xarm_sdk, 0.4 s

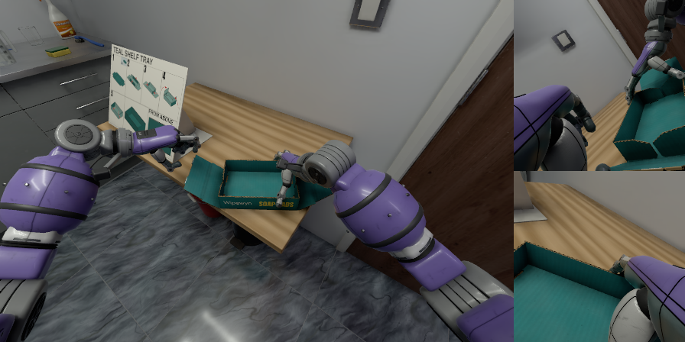R 555 -57 38, 1 34 -94, 100 -3 0, 96, tips 19 -37 107, 21 129 107, 4 129 109, -12 131 105. L 577 181 108, 24 -43 -87, -42 76 -49, 27, tips 16 -18 106, 16 -77 108, 6 -44 74, -10 -40 66. Base. Head 0 46. Camera 177 0 475, 70 0 -72, 0 -100 0
right.set_servo_cartesian([555.0, -57.4, 37.9, 179.7, -20.0, 88.6])
right.set_gripper_position(850)
right.move_thumb(19.3, -36.6, 106.6)
right.move_index(21.0, 128.9, 107.3)
right.move_middle(3.8, 129.0, 109.4)
right.move_ring(-12.2, 130.6, 105.0)
left.set_servo_cartesian([577.0, 180.9, 108.2, -150.4, 0.0, -151.5])
left.set_gripper_position(238)
left.move_thumb(15.9, -18.2, 106.1)
left.move_index(16.2, -76.5, 107.8)
left.move_middle(6.1, -43.5, 74.3)
left.move_ring(-10.1, -40.2, 66.3)
base.move(0.0, 0.0, 0.0)
head.move(0.0, 46.0)

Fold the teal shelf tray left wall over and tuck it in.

right.set_servo_cartesian([554.5, -56.8, 28.9, 178.8, -19.8, 88.9])
right.move_thumb(15.1, -31.5, 110.4)
right.move_index(20.7, 125.9, 109.2)
right.move_middle(3.8, 128.0, 109.9)
right.move_ring(-12.3, 128.5, 106.1)
left.set_servo_cartesian([580.0, 190.1, 108.4, -149.8, 0.0, -151.6])
left.move_thumb(16.3, -17.1, 106.5)
left.move_index(16.2, -77.0, 108.8)
left.move_middle(6.6, -43.5, 74.4)
left.move_ring(-10.1, -40.2, 66.4)
